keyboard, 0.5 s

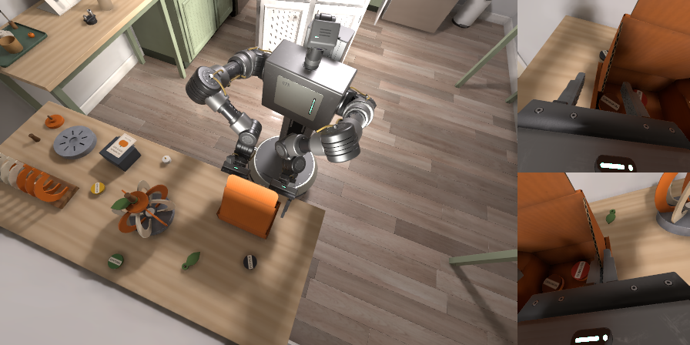R -85 896 338, -34 43 -84, -93 -1 37, 2. L 104 897 261, -35 44 -83, -92 1 40, 63. Base. Camera 1017, 4 90 43, 100 -5 0

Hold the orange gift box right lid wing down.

R> x2 L> d14 r26 w23 i4 e10 l2
